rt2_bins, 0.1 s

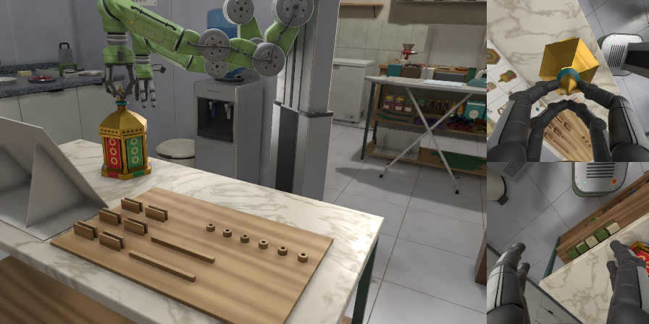R 451 -285 1000, 0 0 -100, 0 100 0, 126, tips 18 -74 147, 18 74 147, -18 74 147, -18 -74 147. L 578 18 1089, 0 0 -100, -100 -2 0, 22, tips 18 19 145, 18 -19 146, -18 -5 146, -18 4 146. Base. Camera 729 1246 1315, -40 -84 -35, -91 42 3

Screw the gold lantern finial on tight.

0 128 128 128 128 128 128 0 128 128 128 128 128 128 128 128 128 128 128 128 130 128 128 128 128 110 239 128 128 128 128 128 128 128 128 128 128 128 128 128 128 128
